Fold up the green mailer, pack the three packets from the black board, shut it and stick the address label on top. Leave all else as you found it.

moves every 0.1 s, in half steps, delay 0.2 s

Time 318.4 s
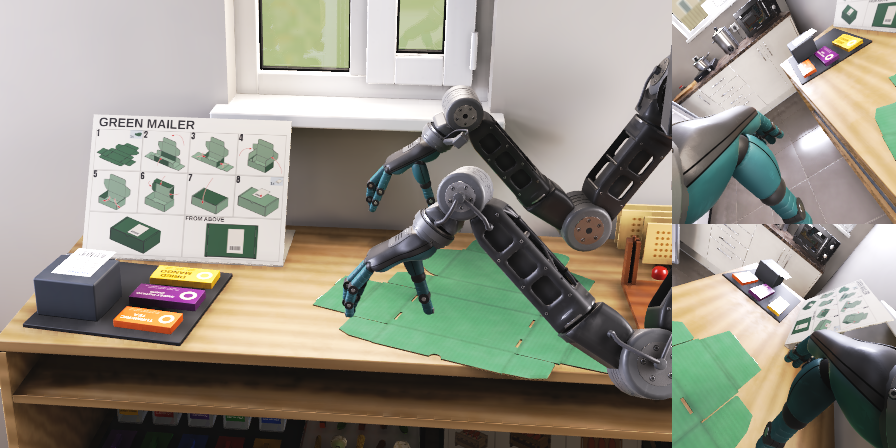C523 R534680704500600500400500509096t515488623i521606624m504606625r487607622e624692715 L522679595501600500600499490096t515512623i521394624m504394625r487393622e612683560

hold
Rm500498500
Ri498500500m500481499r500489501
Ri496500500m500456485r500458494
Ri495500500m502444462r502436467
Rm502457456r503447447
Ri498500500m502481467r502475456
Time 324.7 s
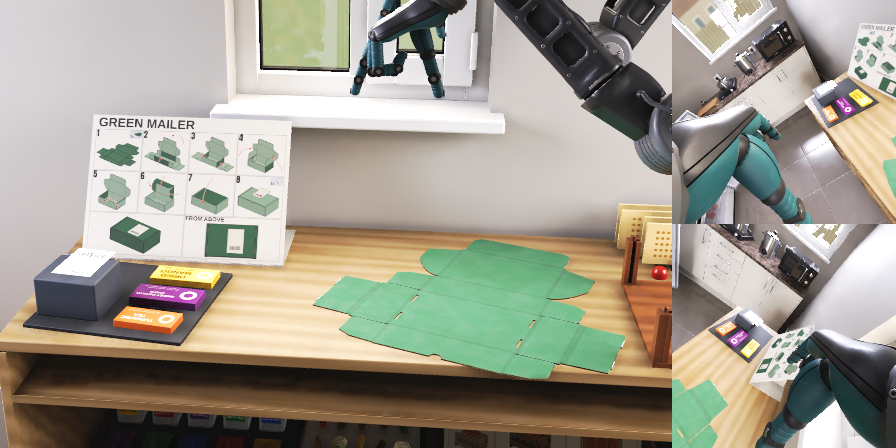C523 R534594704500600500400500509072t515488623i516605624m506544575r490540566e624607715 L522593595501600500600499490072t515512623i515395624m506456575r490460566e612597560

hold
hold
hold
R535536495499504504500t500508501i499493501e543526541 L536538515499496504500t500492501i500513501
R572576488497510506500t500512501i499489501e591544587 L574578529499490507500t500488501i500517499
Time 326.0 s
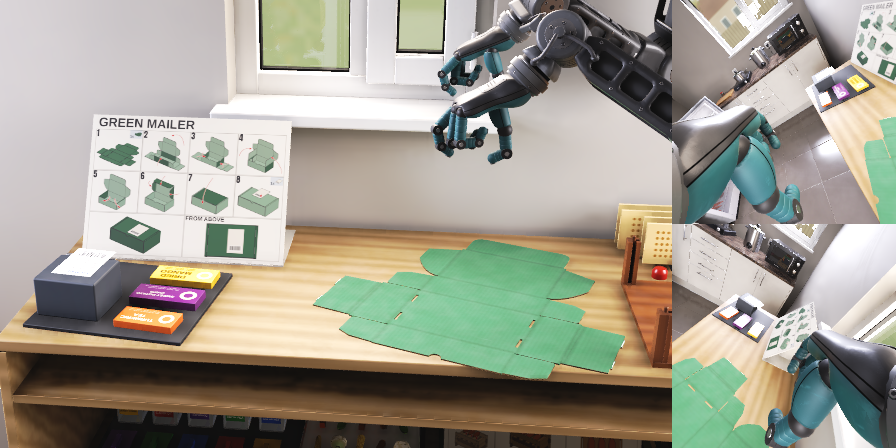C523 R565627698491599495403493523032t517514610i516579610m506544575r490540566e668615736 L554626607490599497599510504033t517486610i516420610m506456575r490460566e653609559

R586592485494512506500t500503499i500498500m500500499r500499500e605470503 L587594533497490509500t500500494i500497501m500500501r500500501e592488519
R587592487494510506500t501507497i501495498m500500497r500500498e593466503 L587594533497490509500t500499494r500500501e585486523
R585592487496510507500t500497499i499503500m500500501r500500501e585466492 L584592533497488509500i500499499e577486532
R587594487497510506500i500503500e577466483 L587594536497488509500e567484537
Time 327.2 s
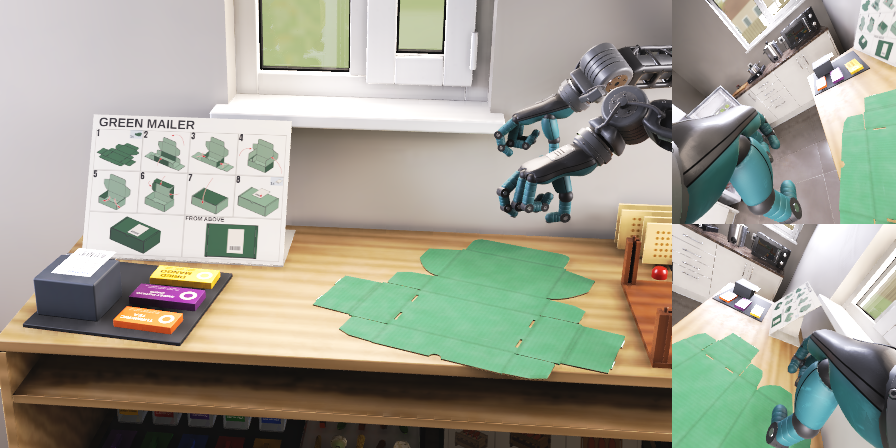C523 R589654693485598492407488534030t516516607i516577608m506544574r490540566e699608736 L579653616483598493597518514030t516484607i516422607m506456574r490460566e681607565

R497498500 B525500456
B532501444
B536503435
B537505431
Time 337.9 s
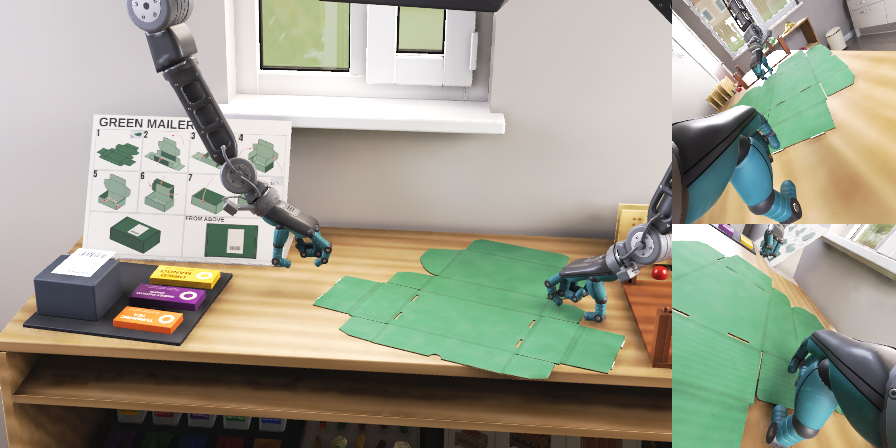C523 R610718664489599510426486566030t515516607i516578608m506544574r490540566e656587636 L486709694514599497403514520030t516484607i516422607m506456574r490460566e419586722

hold
hold
R499502501t500498500
R494498503
R483498509e502504510
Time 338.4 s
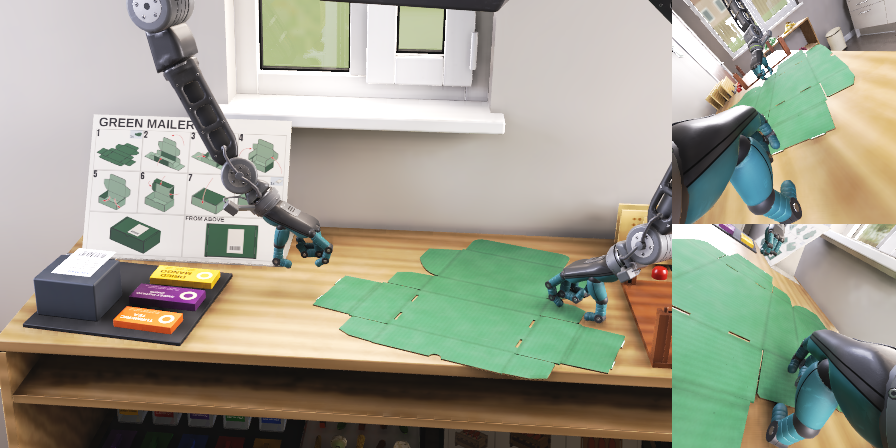C523 R610718664490599509426487566029t516517607i516578608m506544574r490540566e656587636 L486709694514599497403514520030t516484607i516422607m506456574r490460566e419586722

R472500515e500506517
R465500519e496508516
R461500518t500501500e495510514
R462500516e496510513
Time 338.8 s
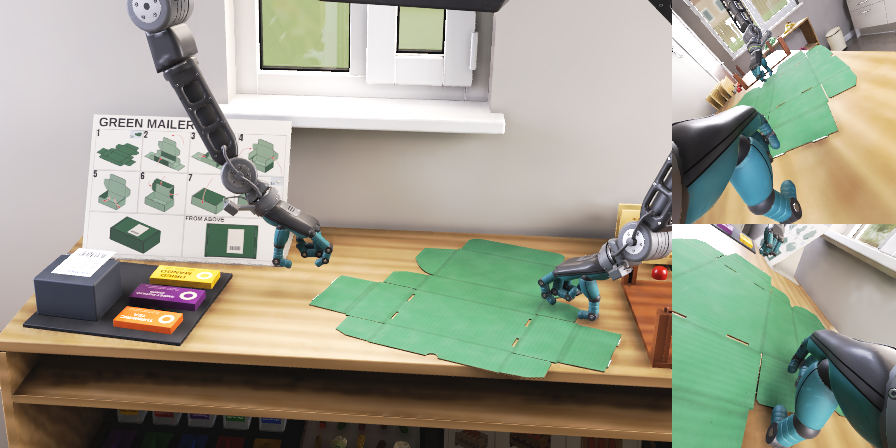C523 R606718666490599509426486566031t516515607i516578608m506544574r490540566e656588638 L486709694514599497403514520030t516484607i516422607m506456574r490460566e419586722

R465500516e495510511
R464500518e493510510
R464500518
R465500516
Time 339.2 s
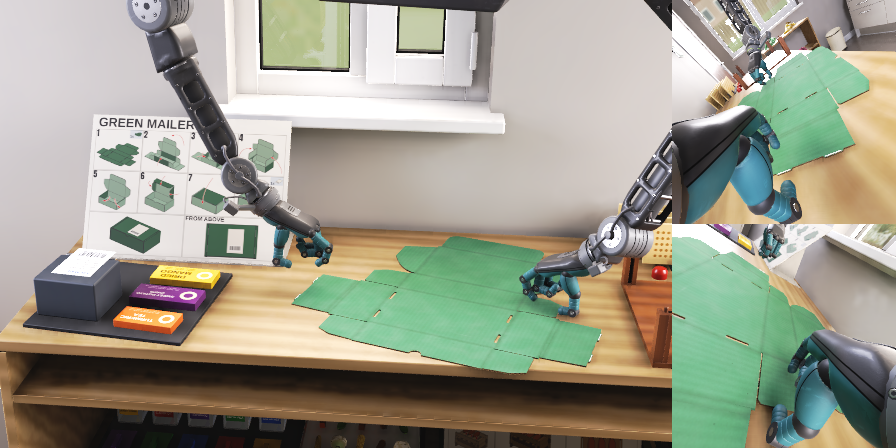C523 R598718670490599509426486566030t516516607i516578608m506544574r490540566e655590641 L486709694514599497403514520030t516484607i516422607m506456574r490460566e419586722

R469496512
R493476487
R519460454
R529466423
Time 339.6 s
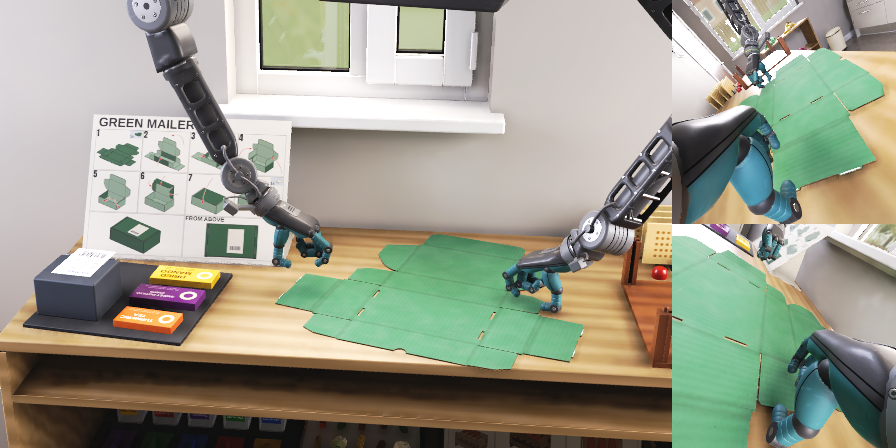C523 R591717673490599510426486565030t516516607i516578608m506544574r490540566e653592641 L485709694514599497403514520030t516484607i516422607m506456574r490460566e419586722

R523482412
R519492408
R522494405
R523492406
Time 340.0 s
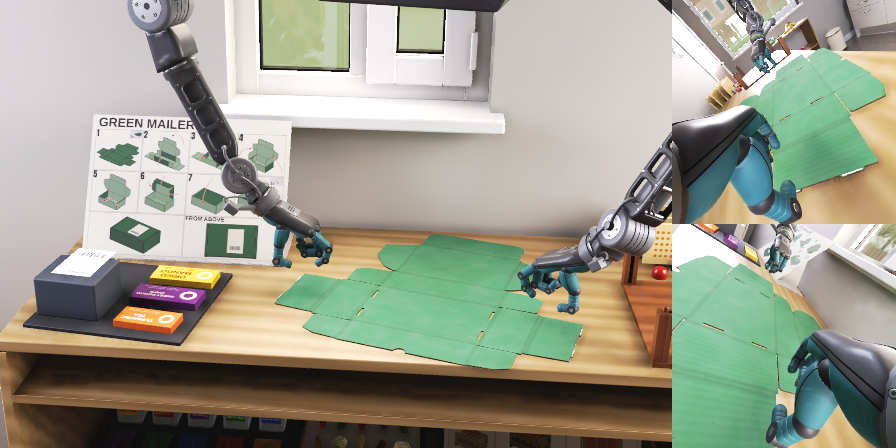C523 R596711659490599509426486566030t516516607i516578608m506544574r490540566e657585634 L486709694514599497403514520030t516484607i516422607m506456574r490460566e419586722

R519492413
R513496446
hold
hold
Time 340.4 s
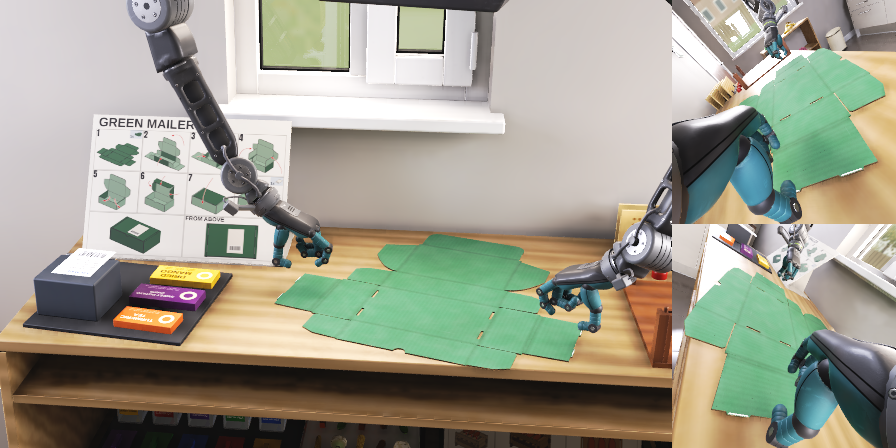C523 R601709637490599509426486566030t516516607i516578608m506544574r490540566e658582629 L486709694514599497403514520030t516484607i516422607m506456574r490460566e419586722

R499500501
R499504501500498500500 L500504494500498500500
R500528508500492500500 L492526470500492500500
R499552516500488500500 L486548448500488500500e520538461
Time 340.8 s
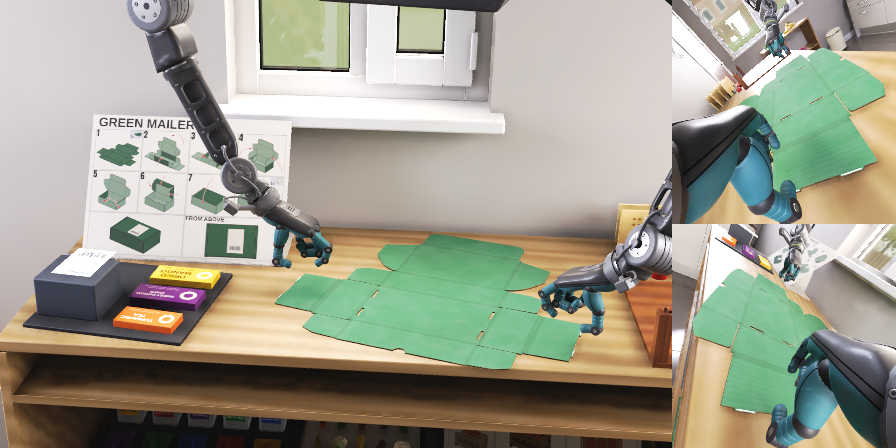C523 R601709636490599510426486565030t516516607i516578608m506544574r490540566e657582629 L486710694514599497403514520030t516484607i516422607m506456574r490460566e419586722

R499546513499490501500 L489544459500490500500e525536477
R500528506 L496528490e521522495
R501512501 L500514503e511510503
Rt500499500
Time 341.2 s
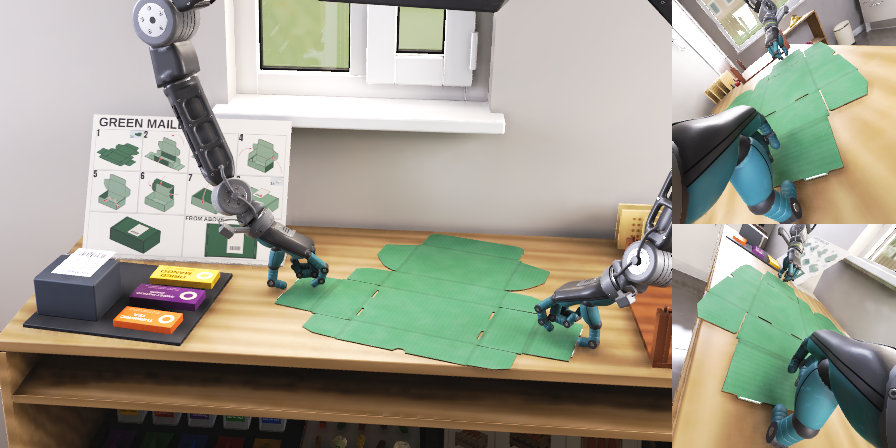C523 R601718639488599509421486560030t516516607i516578608m506544574r490540566e654588633 L484718687514599498402514513030t516484607i516422607m506456574r490460566e423592716

hold
hold
R499502501 L503502500
R497500503t502498501 L506500500t501502501
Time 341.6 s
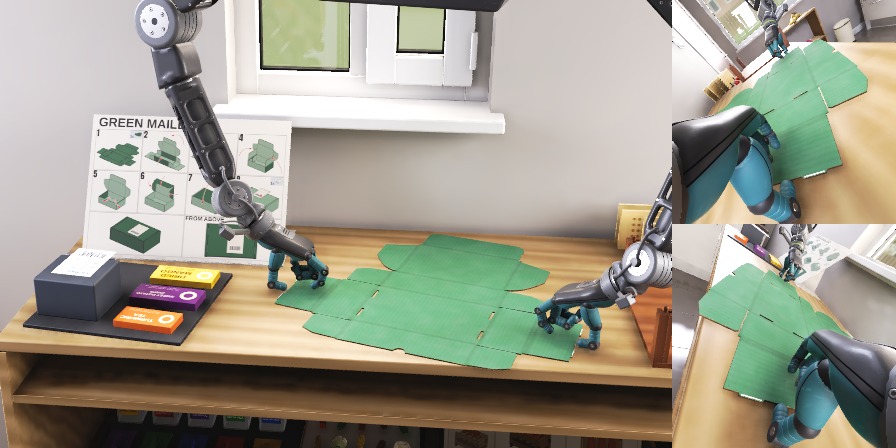C523 R601718638489599508421486560029t515517606i516578608m506544574r490540566e653589633 L484718687513599498402513513029t515483606i516422607m506456574r490460566e424593716

R492500506 L511498497
R485500507 L514500494
R482502508 L515500493t501500500
R479502508 L518500492
